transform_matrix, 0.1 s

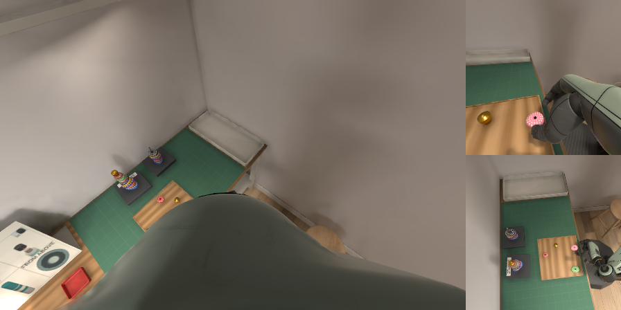R 294 202 68, 52 11 -85, 22 -98 0, 32, tips 20 21 149, 20 91 150, 8 53 90, -13 49 80. Base. Camera 99 -9 980, 53 -7 -84, -13 -99 0
matrix: 0.826 0.216 0.520 0.294 0.182 -0.976 0.115 0.202 0.533 0.000 -0.846 0.068; gripper: 0.032; thumb: 0.020 0.021 0.149; index: 0.020 0.091 0.150; middle: 0.008 0.053 0.090; ring: -0.013 0.049 0.080
base: 0.000 0.000 0.000

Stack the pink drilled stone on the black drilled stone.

matrix: 0.827 0.215 0.519 0.302 0.182 -0.977 0.115 0.201 0.531 0.000 -0.847 0.063; ring: -0.013 0.049 0.079
